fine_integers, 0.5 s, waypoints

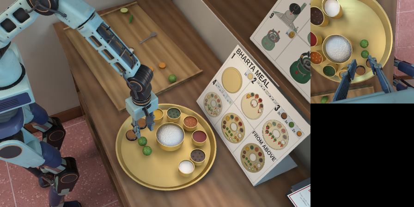R 432 -343 79, 1 1 -100, -99 -17 -1, 43. Base. Camera 181 -1020 1151, 25 56 -79, 91 -41 -1
43228,-34344,7870,-23943,20128,-97,4323,0,0,0

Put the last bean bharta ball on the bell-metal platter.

56672,-21154,8740,-23930,20100,119,4323,10,5,3
